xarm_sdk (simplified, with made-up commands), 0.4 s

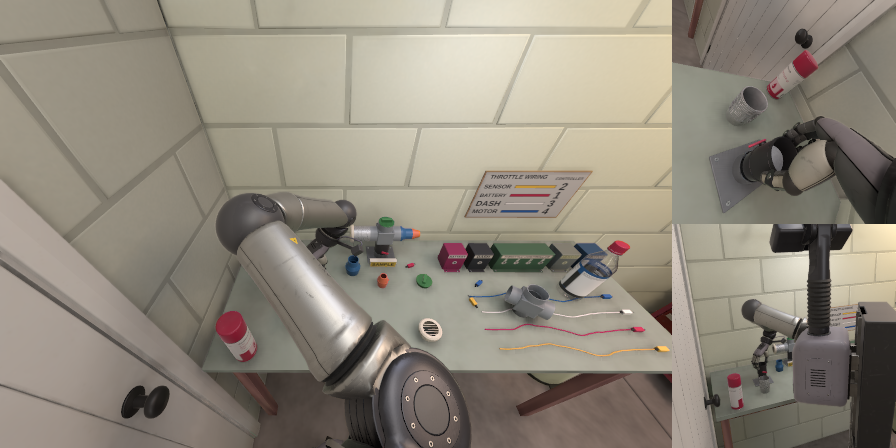R 370 -380 91, -1 1 -100, 50 86 0, 41, tips 12 14 104, 17 67 105, 3 67 105, -11 60 103. Base. Head -57 41. Camera 96 -73 641, 41 -63 -66, -84 -54 0
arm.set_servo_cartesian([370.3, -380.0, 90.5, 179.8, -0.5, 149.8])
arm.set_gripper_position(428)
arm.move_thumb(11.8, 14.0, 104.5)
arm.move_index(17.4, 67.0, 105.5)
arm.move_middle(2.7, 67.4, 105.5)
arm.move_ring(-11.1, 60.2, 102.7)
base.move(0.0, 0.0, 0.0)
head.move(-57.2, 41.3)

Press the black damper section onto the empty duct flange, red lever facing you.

arm.set_servo_cartesian([370.3, -380.0, 80.6, 179.8, -0.5, 149.8])
arm.set_gripper_position(276)
arm.move_thumb(16.5, 56.8, 85.6)
arm.move_index(16.7, 38.1, 97.5)
arm.move_middle(3.8, 50.8, 101.2)
arm.move_ring(-10.8, 58.4, 102.3)
